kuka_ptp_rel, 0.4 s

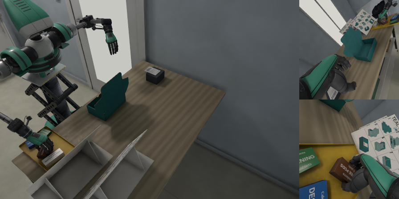R joints 54 95 -71 97 102 -28 -36, 461 -511 844, 10 -19 -98, 90 44 0, 54, tips 15 12 124, 21 80 125, 4 81 125, -13 81 122, -27 80 109. L joints 58 87 -33 117 109 -62 -17, 457 274 1087, 12 -12 -99, -69 70 -17, 50, tips 14 -15 124, 21 -79 125, 4 -80 125, -13 -80 122, -27 -82 109. Torso joints 247. Base. Camera 1356 -885 1931, -32 65 -69, 90 43 -1

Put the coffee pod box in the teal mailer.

R: GRIP(36.6)
R: SET_thumb({thumb_x 1.1, thumb_y 7.7, thumb_z -0.7})
R: SET_index({index_x 0.0, index_y -2.8, index_z 0.1})
R: SET_middle({middle_x 0.9, middle_y 0.5, middle_z -0.5})
R: SET_ring({ring_x 0.0, ring_y 1.3, ring_z 0.1})
R: SET_little({little_x 0.8, little_y -0.5, little_z 0.0})
L: GRIP(50.0)
